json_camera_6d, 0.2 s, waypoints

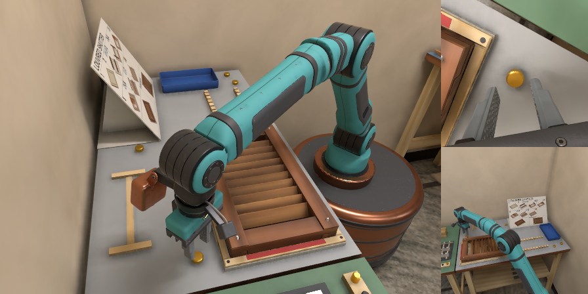R -47 197 639, -2 78 63, -59 50 -64, 38. Camera 607, 2 -78 -62
{"arm": {"position": [-0.047, 0.197, 0.639], "rotation": [0.811, 0.377, -0.448, -0.585, 0.499, -0.639], "gripper": 0.038}}

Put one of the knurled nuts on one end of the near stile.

{"arm": {"position": [-0.047, 0.202, 0.643], "rotation": [0.810, 0.374, -0.451, -0.586, 0.496, -0.641], "gripper": 0.038}}
